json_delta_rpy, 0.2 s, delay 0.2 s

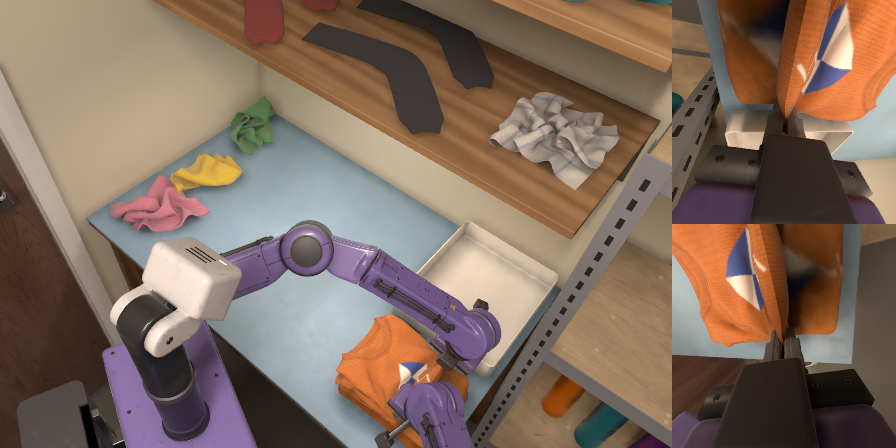R 430 -56 84, 5 33 -94, 38 -88 -29, 8. L 574 9 84, 8 24 -97, -39 90 19, 9. Base. Camera 70 -373 1189, 32 56 -76, 89 -45 4

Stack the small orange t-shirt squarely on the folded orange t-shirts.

{"right": {"position": {"x": 2.8, "y": -5.3, "z": -5.2}, "rotation": {"roll": 0.9, "pitch": 0.2, "yaw": 0.3}, "grip": 0.05}, "left": {"position": {"x": 2.4, "y": -5.3, "z": -5.4}, "rotation": {"roll": 0.4, "pitch": 0.3, "yaw": 0.2}, "grip": 0.06}}
